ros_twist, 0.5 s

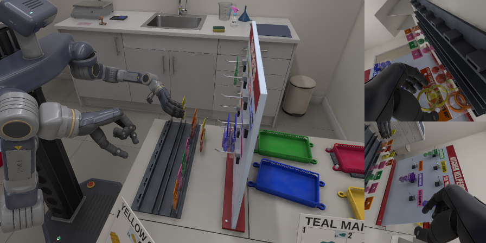R 496 -318 383, 60 0 -80, 30 93 23, 16, tips 15 25 125, 15 68 126, 7 44 74, -10 41 66, -21 39 60. L 521 232 115, 93 0 -38, 0 100 0, 52, tips 15 -13 125, 21 -80 126, 4 -80 126, -13 -80 122, -27 -80 109. Base. Camera 705 -726 788, -15 78 -60, 98 18 0

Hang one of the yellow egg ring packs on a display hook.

right_twist: {linear: {x: 0.000, y: 0.000, z: 0.000}, angular: {x: 0.00, y: 0.00, z: 0.00}}
right_gripper: {position: 0.016}
right_thumb: {thumb_x: 0.000, thumb_y: 0.000, thumb_z: 0.000}
right_index: {index_x: 0.000, index_y: 0.000, index_z: 0.000}
right_middle: {middle_x: 0.000, middle_y: 0.000, middle_z: 0.000}
right_ring: {ring_x: 0.000, ring_y: 0.000, ring_z: 0.000}
right_little: {little_x: 0.000, little_y: 0.000, little_z: 0.000}
left_twist: {linear: {x: 0.095, y: -0.109, z: 0.167}, angular: {x: 0.00, y: 0.00, z: 0.00}}
left_gripper: {position: 0.050}
left_thumb: {thumb_x: 0.000, thumb_y: 0.000, thumb_z: 0.000}
left_index: {index_x: 0.000, index_y: -0.002, index_z: -0.002}
left_middle: {middle_x: 0.000, middle_y: -0.004, middle_z: -0.002}
left_ring: {ring_x: 0.000, ring_y: 0.000, ring_z: 0.000}
left_little: {little_x: 0.000, little_y: 0.000, little_z: 0.000}
cmd_vel: {linear: {x: 0.000, y: 0.000}, angular: {z: 0.000}}
